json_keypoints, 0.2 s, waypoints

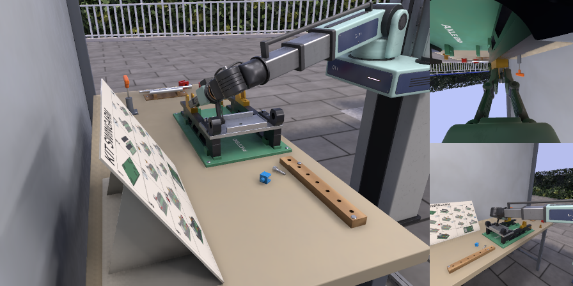R 751 -1 907, 23 -85 -48, 96 26 1, 11. Base. Camera 1010 989 1237, -28 -86 -43, -95 32 -3
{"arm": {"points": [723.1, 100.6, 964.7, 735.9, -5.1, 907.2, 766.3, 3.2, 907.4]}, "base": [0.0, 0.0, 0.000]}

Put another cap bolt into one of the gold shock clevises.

{"arm": {"points": [723.7, 101.0, 961.2, 742.1, -3.2, 903.7, 761.4, 2.1, 903.9]}, "base": [0.0, -0.1, 0.000]}
